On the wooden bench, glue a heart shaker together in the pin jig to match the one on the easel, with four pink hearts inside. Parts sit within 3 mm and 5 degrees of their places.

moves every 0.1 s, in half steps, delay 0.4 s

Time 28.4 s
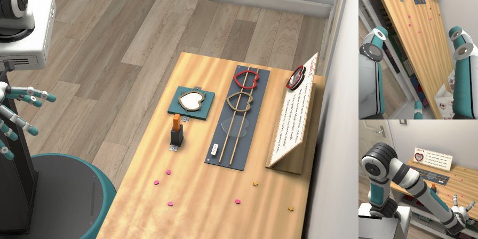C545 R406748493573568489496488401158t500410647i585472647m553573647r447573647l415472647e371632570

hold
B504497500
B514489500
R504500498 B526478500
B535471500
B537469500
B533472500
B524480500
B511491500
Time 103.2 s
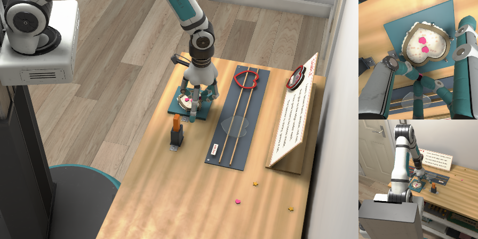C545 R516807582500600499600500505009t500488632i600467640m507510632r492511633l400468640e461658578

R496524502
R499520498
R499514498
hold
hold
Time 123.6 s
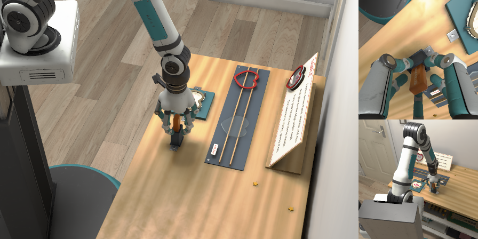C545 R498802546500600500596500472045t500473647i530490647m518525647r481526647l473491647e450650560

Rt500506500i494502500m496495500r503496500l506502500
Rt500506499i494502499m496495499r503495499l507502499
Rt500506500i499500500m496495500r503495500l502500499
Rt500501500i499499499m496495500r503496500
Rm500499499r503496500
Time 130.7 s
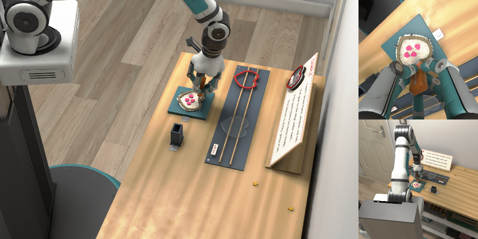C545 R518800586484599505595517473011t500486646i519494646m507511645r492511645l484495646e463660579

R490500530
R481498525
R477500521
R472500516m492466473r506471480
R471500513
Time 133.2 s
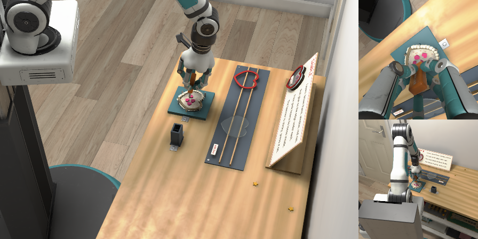C545 R512798587484599504595516473011t500486647i519494646m508511645r492511645l484495646e459656580

R502500468
R495500467
R486498471
R477500476
R471500483i461509468m494466475r502472482
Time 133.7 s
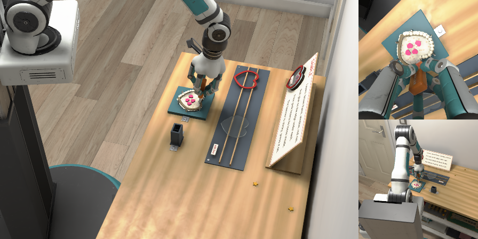C545 R519800583485599504595516473011t500486647i519494646m508511645r492511645l484495646e463660578

R468500489
R467500496
R465500502
R469500509
R471500514l539507468
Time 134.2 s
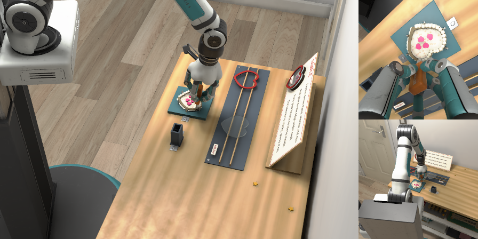C545 R515800576485599504595516473011t500486647i519494646m508511645r492511645l484495646e461658574

R475500522
R479500524
R481500525
R484500526
R488500529
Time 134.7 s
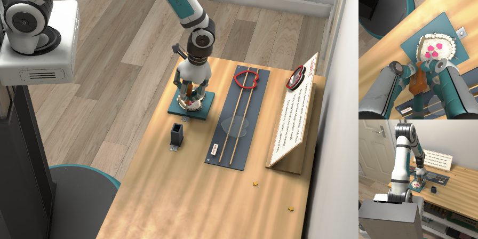C545 R507800578485599504595516473011t500486647i519494646m508511645r492511645l484495646e457654575

R488500529
R490500530i460508467m494467476r502472483l539507468
R493500526
R496500515
hold
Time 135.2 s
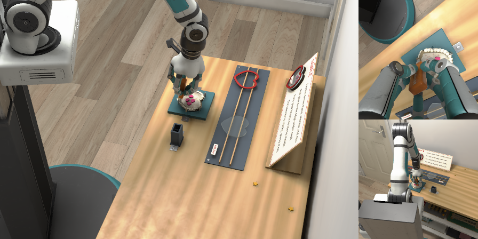C545 R503800585485599504595516473011t500486647i519494646m508511645r492511645l484495646e456653579

hold
hold
hold
hold
hold
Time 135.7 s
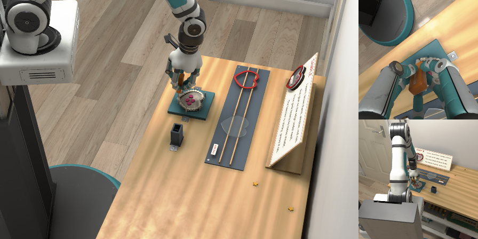C545 R501800590485599504595516473011t500486647i519493646m508511645r492511645l484495646e455653582

hold
hold
Rm495467476r502473483l539506468
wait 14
Rt500532475i460507467m495468477r501473484l539505468
R499498498
R499488498
R500476496
R498460483
R495450462502500499500
R494452434504502498500
R493462410504502498500
R492470399502500495500
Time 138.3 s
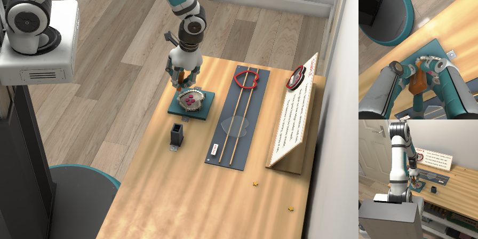C545 R501796590485599504595516473011t500486647i519493646m508511645r492511645l484495646e454651581

R489478398497500490500
R489484398494500487500
R488492401494500487500
R491510415494500492500
R495528436496500496500
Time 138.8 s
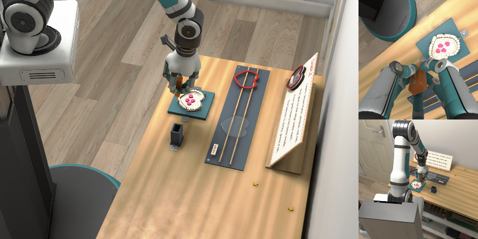C545 R500786569488599507595513472011t500486647i519493646m508511645r492511645l484495646e445644572

R496536466r502474484l539504468
R497536490
R498528501
R498520501
R498510501
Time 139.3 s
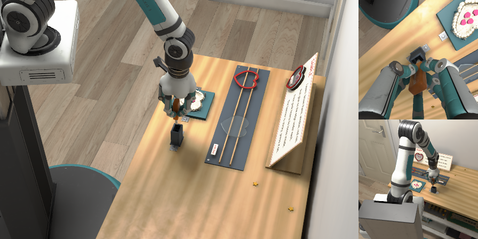C545 R498789546496600503596504472011t500486647i519493646m508511645r492511645l484495646e442643562

hold
hold
hold
R499500498
R499506498496500500500
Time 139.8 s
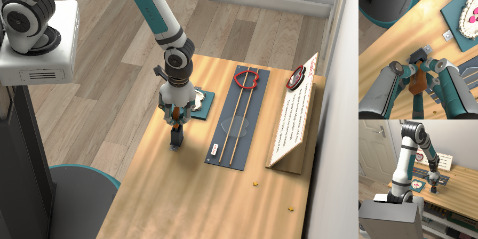C545 R498795546496600502596504472011t500486647i519493646m508510645r492511645l484494646e446647560

R499508498i460506467m495469478r501475485
R500508500
R499510498
R497510499
R497510499
R498510501
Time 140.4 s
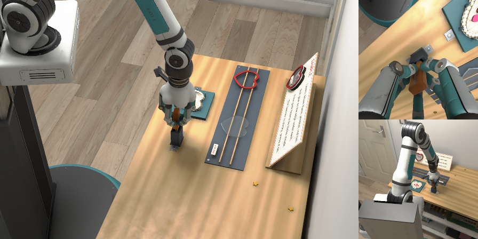C545 R498796546496600500596504472011t500486647i519493646m508511645r492511645l484494646e447648561

R500510500
R499508498
R497508499
R497510499
R497508499
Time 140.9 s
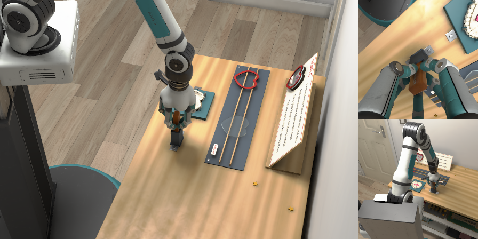C545 R498800546496600500596504472011t500486647i519493646m508511645r492511645l484494646e450649560

hold
hold
Rt500524483i469504478m498480488r499487493l530502480
Rt500493497i507498499m504506500r496506500l493498500
Rt500484502i515495505l489496503
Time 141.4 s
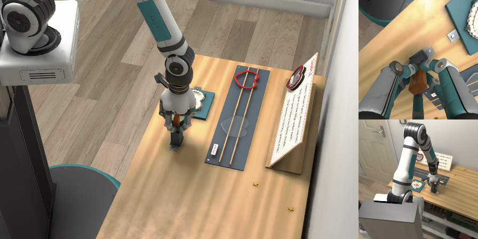C545 R498802546496600500596504472011t500486647i519493646m508511645r492511645l484494646e452651559

Rt500472507i516495505m505506500r495506500l484495506
Rt500472506i517495504m505506499r495506499l483495505
Rt500471503i517495503m505506499r496506499l483495504
Rt500471500i518495502m506508501r494508501l482495503
Rt500471497i518495501m507510502r493510502l482494501
Rt500475495i518494500m505507503r494509503l482494501
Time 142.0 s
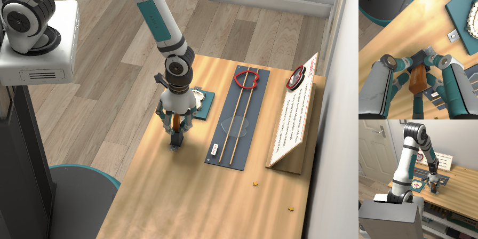C545 R498802546496600500596504472035t500464651i533489650m512516645r488517645l472490650e452651559

Rt500484495i518494498l482494499
Ri518494498m501502501l482494498
Ri518494496l482494497
Ri517494495l482494496
R498488501i517494494l482494495
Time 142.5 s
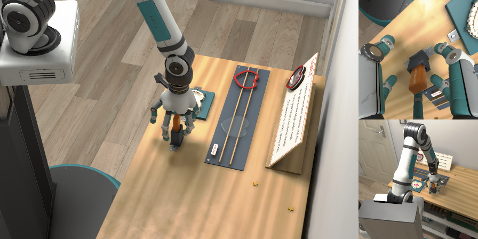C545 R498802546496600500596504472082t500421649i559481652m520527646r479528646l445482654e451651559

R500472500i517495493l483495493
R508450503498498501500i517495492l486496493
R521438507498494501500i516495491l488496493
R551446517500486500500i514496491l487496492
R581466527502480499500i511496492l487496492
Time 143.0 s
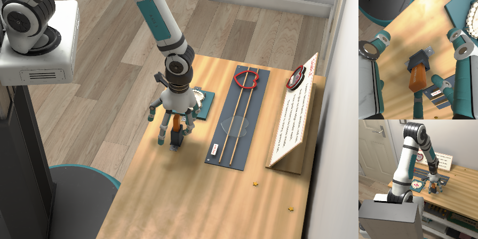C545 R498800546496600500596504472088t500416647i585472646m520528647r478530647l418473649e451650560

R596492530502478499500i509497492l488496491
R598512531502476499500l490496492
R596526530501476497500l492497493
R593534529500478496500
R590540528502478495500
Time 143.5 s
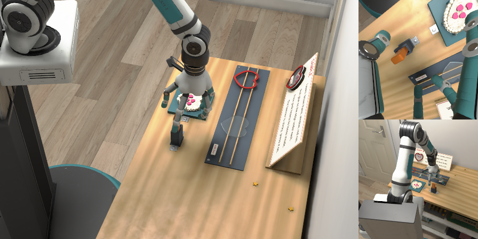C545 R512788551496600500598504483088t500416646i607465634m520528647r478530647l398467638e448648564

R586546528502480495500
R572546522500482496500
R556544519500486496500
R534534510501492497500
R515524504
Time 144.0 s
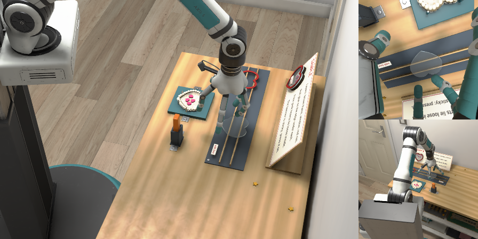C545 R539798559498600500600502505088t500416646i611464629m520528647r478530647l389464630e464663567

R504510500501498497500
R500502500
hold
hold
R497504499500498500500t500498500
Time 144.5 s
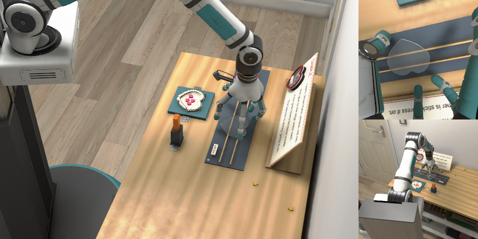C545 R550808563499600500599501514088t500416646i611464629m520528647r478530647l388464630e474677569

R497510499
R498518501500496500500t500498500
R498522501500494500500t500498500
R498522501
R498518501
R497514499
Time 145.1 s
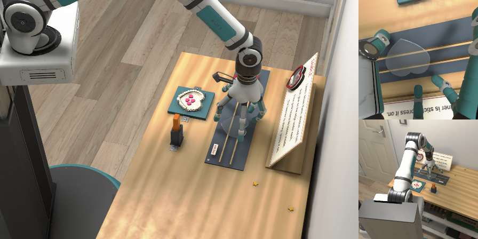C545 R550809563500600500599500515089t500414646i611464629m520528647r478530647l388464630e474678569

R497510499
R499504498
hold
R497498499
hold
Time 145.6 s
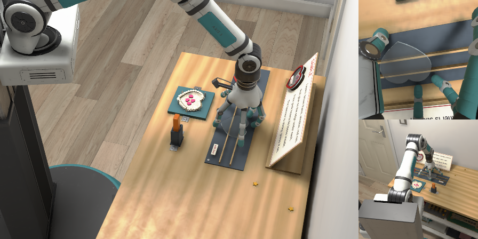C545 R550815563500600500598500518090t500412646i611464629m520528647r478530647l388464630e476681569

hold
hold
Rt500503500m499498501r501498501
hold
Rt500503500
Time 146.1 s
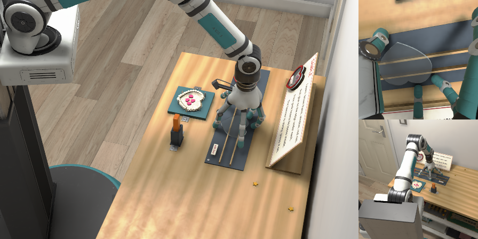C545 R550816563500600500598500518090t500412646i611464629m520528647r478530647l388464630e476682569

Rt500504500m498498500r502498500
Rt500505500m498498500r502498500
Rt500505500m498497500r502498500
Rt500506500m498497500r502497500
Rt500506501m498497500r502497500
Rt500504500m498497499r502497499
Rm497497499r502497499
Rm497496498r502497499
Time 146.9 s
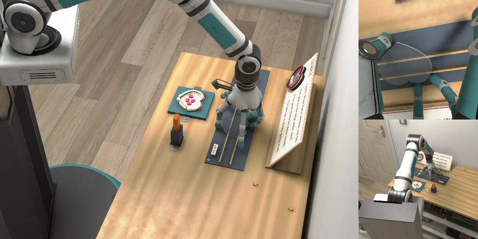C545 R550816563500600500598500518079t500421647i611464629m518525648r481527648l388464630e476682569

Rt500502500m497495498
Rt500506500m498496499r502498500
Rt500509501m499496500
Rt500510501m500497500
Rt500511501m500496499r502498500
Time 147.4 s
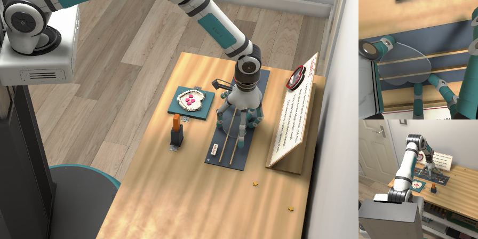C545 R550816563500600500598500518071t500425646i611464629m515522647r483523647l388464630e476682569

Rm499494498
Rm499493498r501496499
hold
hold
hold
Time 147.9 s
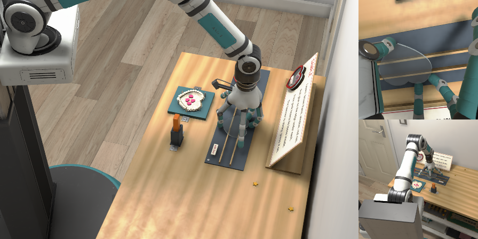C545 R550815563500600500598500518071t500428647i611464629m517523649r484524649l388464630e476682569

hold
R498490501
R495478503
R479466515500498500500
R460460531
R442462549500498500500
R429468558500496500500
R422476564500496500500
R422482564501496502500
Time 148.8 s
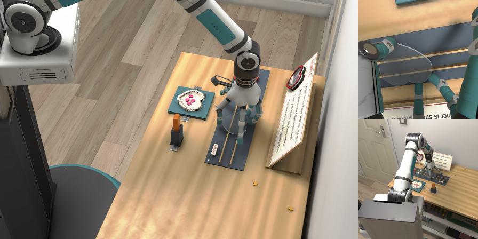C545 R548812565500600500598500518071t500429647i611464629m517523649r484524649l388464630e475678570

R422490564501496502500
R423496561
R436510550500498500500
R454522537
R474526520501498502500
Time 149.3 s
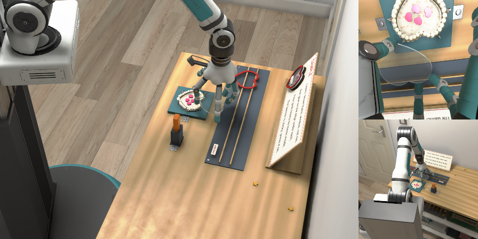C545 R529804581500600500598500522071t500429647i611464629m517523649r484524649l388464630e465662578

R491522504
R497512499
hold
R499498498
hold
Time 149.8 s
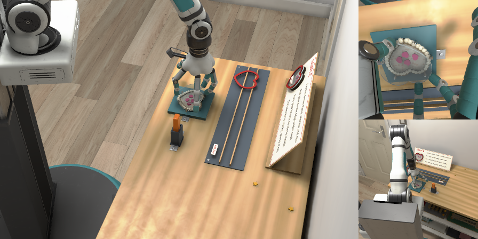C545 R515808593500600499597500523071t500429647i611464629m517523649r484524649l388464630e461659585

hold
R499500498
R499504498502502499500
R499506498
R499508498500502500500
R499510498
R499510498
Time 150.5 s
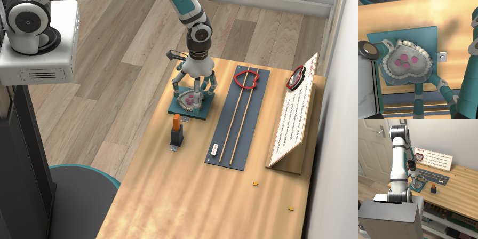C545 R515810593500600500597501524071t500429647i611464629m517523649r484524649l388464630e462660585

R498508496
R496506497
R497502499
hold
hold
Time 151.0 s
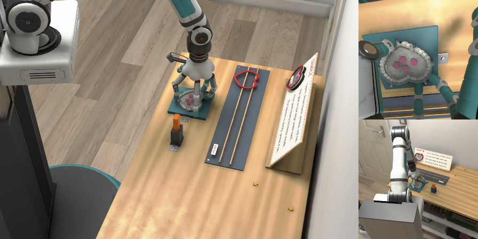C545 R515813593500600500597500522071t500429647i611464629m517523649r483524649l388464630e464662585

Rt500501500m499495499r501497499
Rt500501500m500498500r500499500
Rt500501500m500501500r500501500
Rt500501500m501501500r499501500
Rt500499500r499501500
Rm501501500r499501500
Rt500497500i499500501m502502499r498502499l501500501
Rt500496500i492503507m504506499r496505499l509503507
Rt500494500i484505512m507509498r493509498l516505512
Rt500494500i481506513m509513499r490513499l519506513
Rt500493500i484505510m511516499r488515499l516505510
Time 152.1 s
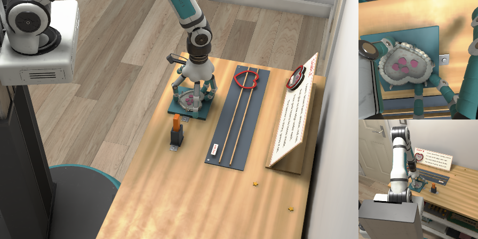C545 R515814593500600500597500522075t500426646i611464629m518525649r482526649l388464630e464663585

Rt500492500i489504506m513517499r487517499l511504506
Rt500498501i493502503m503504499r497504499l507502503
R499488498t500507501i496501502m504505500r496505500
R496476497t500506500i498501501m505507500r495507500l502501501
R485474496500510500500t500504500m507510500r492510500
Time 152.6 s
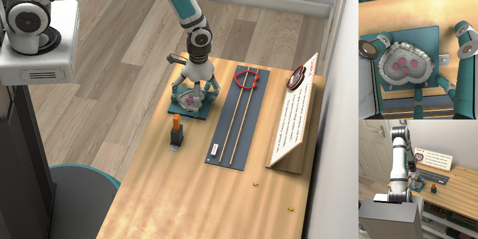C545 R515814593500600500597500522107t500417646i592470644m529541647r470541647l409470644e464663585

R469482496500522500500t500502500m508511500r492510500
R457490495500530500500t500502500m507510500r493509500
R453496495500534500500t500503500
R451498496500534500500
R450500494500534500500
